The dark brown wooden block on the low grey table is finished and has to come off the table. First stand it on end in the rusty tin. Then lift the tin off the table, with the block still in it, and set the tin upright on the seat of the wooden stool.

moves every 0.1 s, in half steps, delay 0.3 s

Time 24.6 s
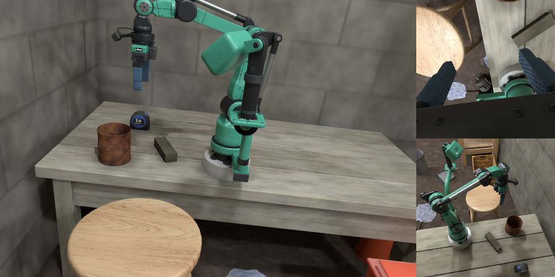C524 R464561457500600500504500600076

hold
R501504506500504498500
R505512513499510496500
R508522527500518492500
R510530541500528490500
R512536549498532488500
R512540551497536486500
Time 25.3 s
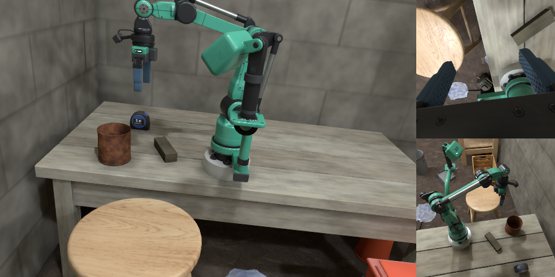C524 R465563459502600499509500600076

R512540551495536487500
R512540551495536487500
R512540551495536487500
R512540551493536487500
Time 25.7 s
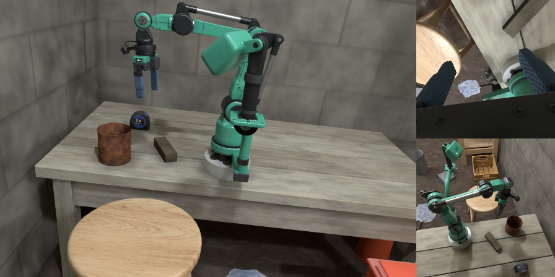C524 R467571469511599496533500594076

R512540551491536487500
R510542549491536487500
R510544549492534489500
R510548549492534491500
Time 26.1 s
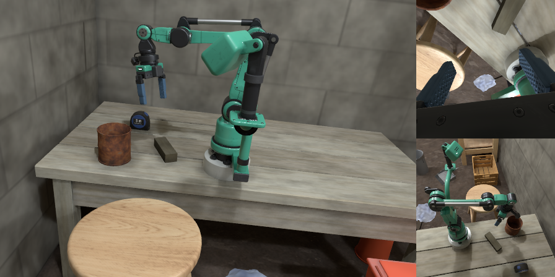C524 R470579480518598487557500582076

R510554549490536492500
R510558549490536490500
R509568545490532492500
R506580542491530494500
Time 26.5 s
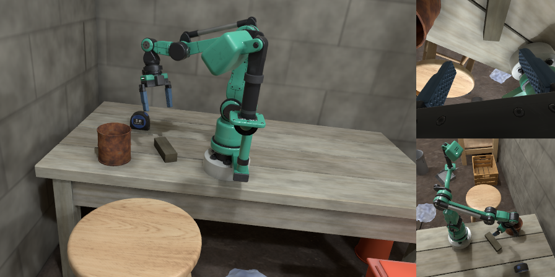C524 R472591492520594473579501562076

R504574530493522495500
R504560518497512496500
R502538508
R500516502500502500500
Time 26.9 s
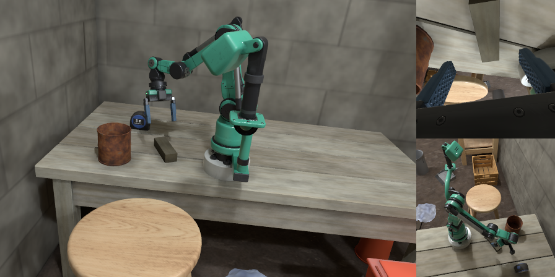C524 R474605500518591463589500545076

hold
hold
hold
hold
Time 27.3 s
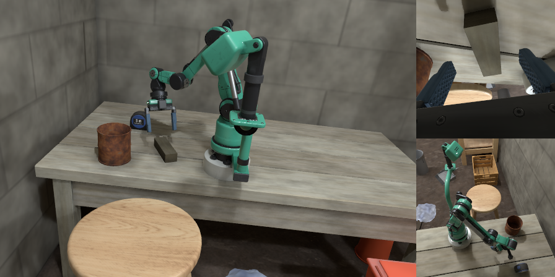C524 R474612501518591461591500541076

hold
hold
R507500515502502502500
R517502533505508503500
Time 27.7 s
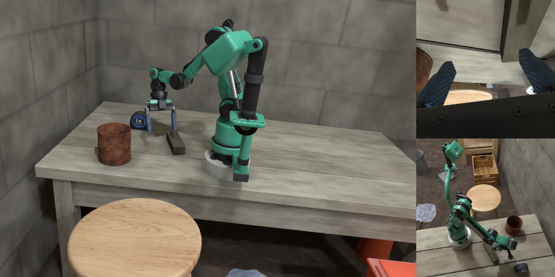C524 R474612501518591461591500541076

R531504553509514502500
R537510562511516504500
R531518553509512504500
R520528537506508501500
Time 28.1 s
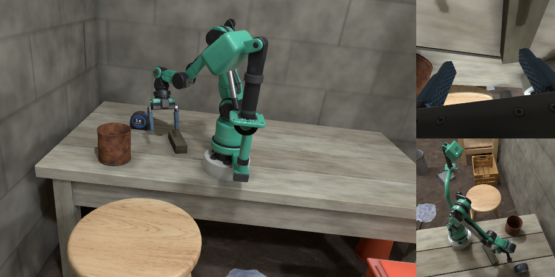C524 R477612506515592463593500538076

R510542518
R504552507502502500476
R500546500
R500534500
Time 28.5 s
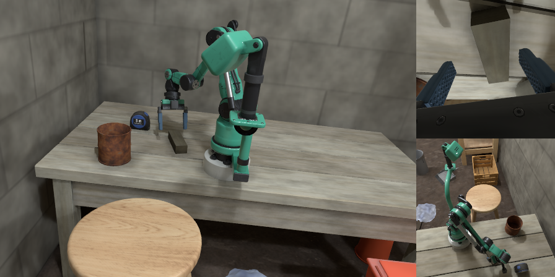C524 R483618516510594467595500530076

R500516500
hold
R500500500
R500500500500500500460
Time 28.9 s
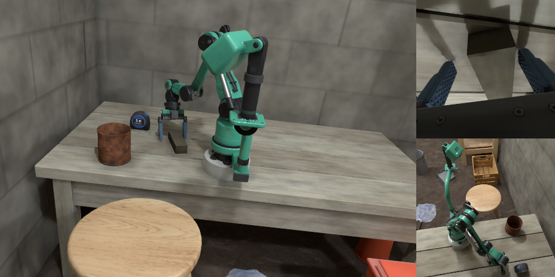C524 R483625516510594468596500529063

R500500500500500500460
R500500500500500500490
R500500500500500500490
R500498500500500500490
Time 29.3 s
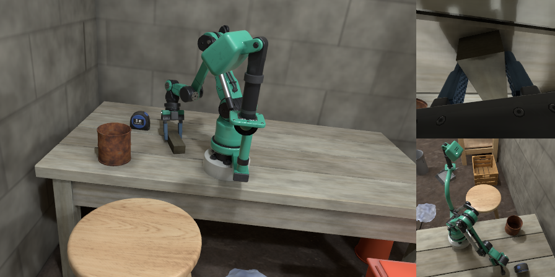C524 R483625516510594468596500530040

R500488500
R500472500
R500454500
R500444500
R500450500
R500464498
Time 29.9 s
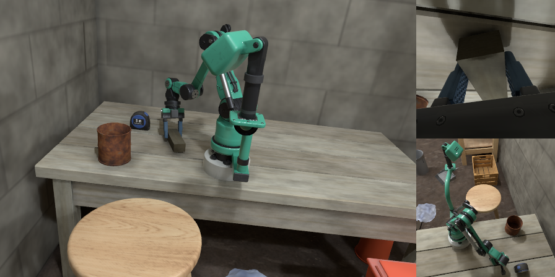C524 R483621516510594468596500530040

R500480498
hold
hold
hold
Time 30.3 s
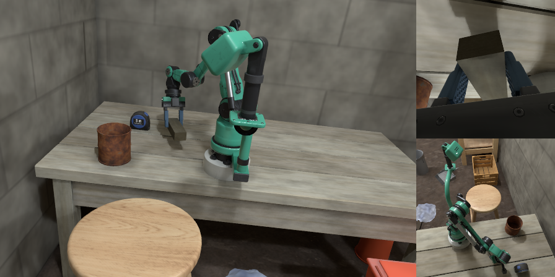C524 R483613516510594468596500530040

R500476500
R498450498502500502500
R491426494509498502500
R483410487515498505500
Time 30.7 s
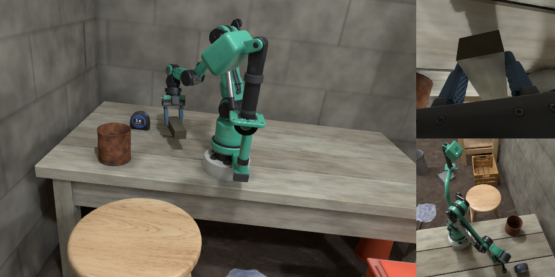C524 R482610516510594468596500530040

R476408480524496509500
R468418474533496512500
R463438471535494513500
R462454471535494513500
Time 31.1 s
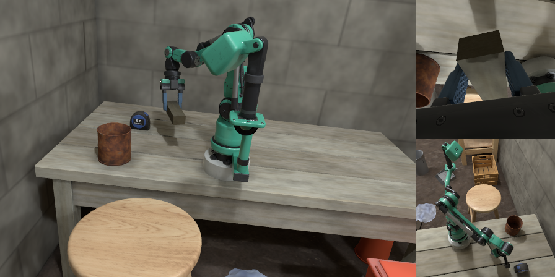C524 R480595514508597476595500531040

R462464471537494513500
R462470471537496513500
R462478471536496515500
R462482471536494515500
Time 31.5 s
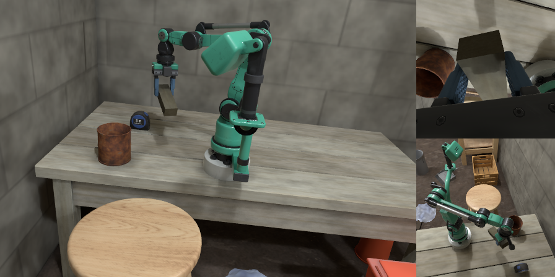C524 R472582508499600502594500535040

R463486471534494516500
R461488469534494516500
R461490469536494515500
R462490471536496515500
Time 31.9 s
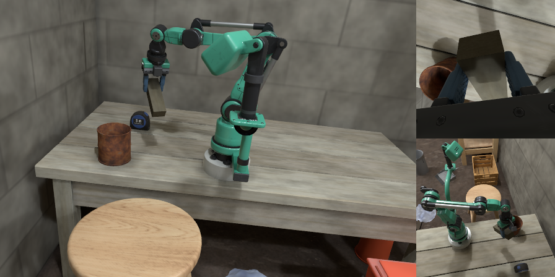C524 R464577502488595529592500538039

R461492469536496515500
R461494469534494516500
R463496469534494518500
R463496469534494518500
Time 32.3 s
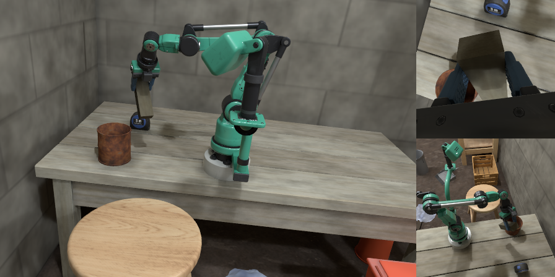C524 R456575495476582552591500541039

R463498469534494518500
R461500467534494518500
R463500467534496518500
R465500468532496516500
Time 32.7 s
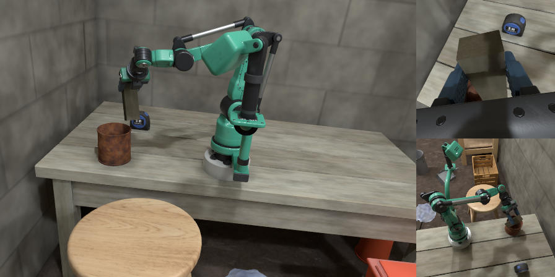C524 R447574488463560571589500546039

R472500475525496513500
R480500484518496509500
R488498490509498506500
hold
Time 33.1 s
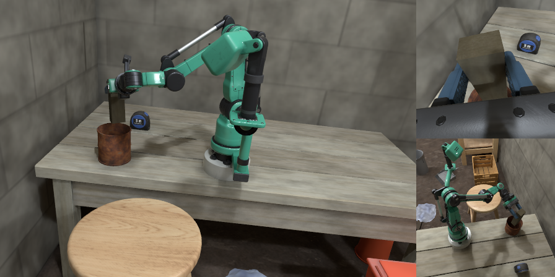C524 R439574481455537581588500548039

R500500500500500500500
hold
R500504500
R500518500
R500538500
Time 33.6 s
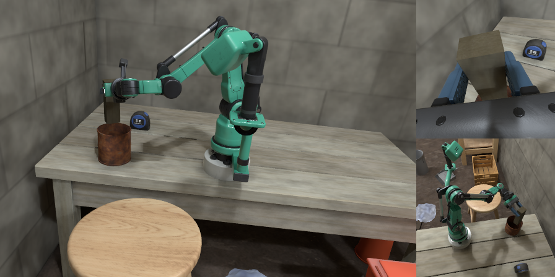C524 R438574480453533582587500549039

R500560500
R500576500
R500580502
R500580502
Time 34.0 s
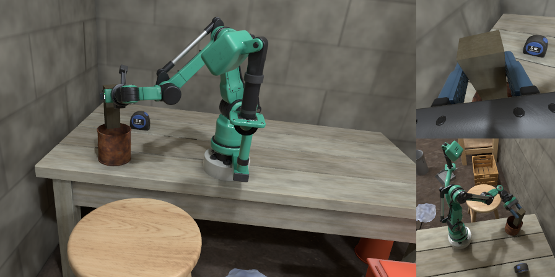C524 R438580480453533582587500549039

R500564500
R500548498
R502532500
R500520500498500498510
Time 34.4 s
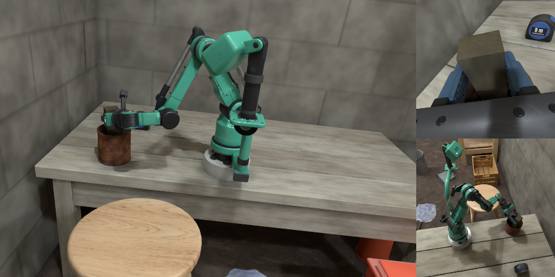C524 R438598481453532582587500549039

R500510500498500498508
R500504500500500500500
hold
hold
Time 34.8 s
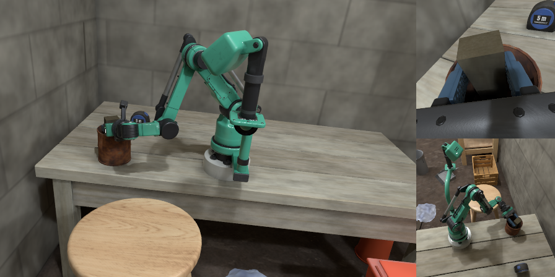C524 R438603480454534582587500549039

hold
hold
hold
R500476500
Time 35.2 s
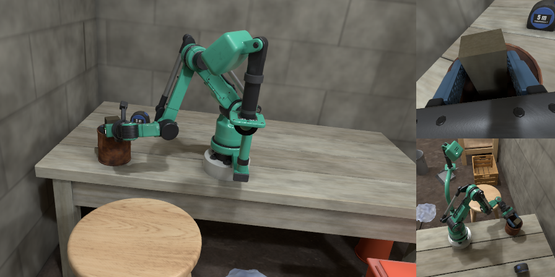C524 R438603480454533582587500549047

R500454500500500500474
R502446500498500498500
R502450502495500497500
R507464505486500493500
R513478505477500486500
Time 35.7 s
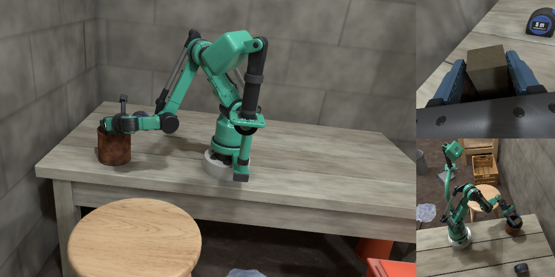C524 R438597480454534582587500549047

R518490507470500484500
R520498508466500482500
R520502506465500480500
R520502506465500480500
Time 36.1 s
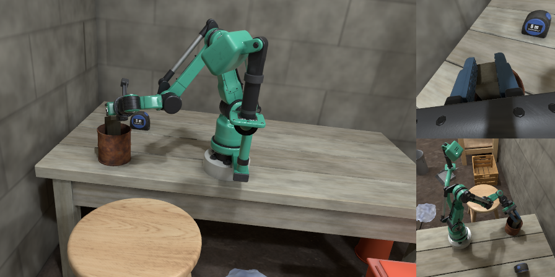C524 R441590482458550575587500549021

R520504506468500482500
R522504506468500482500
R522504506465500480500
R519504504467500480500
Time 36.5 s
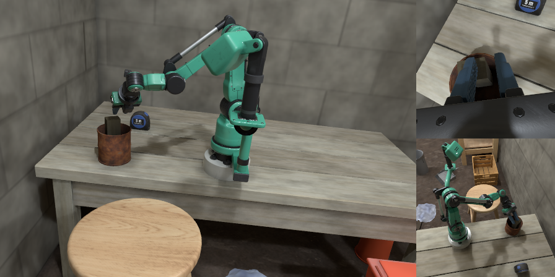C524 R445591483466573560587500549021

R515504503474500485500
R511502504482500489500
R507502503489500494500
hold
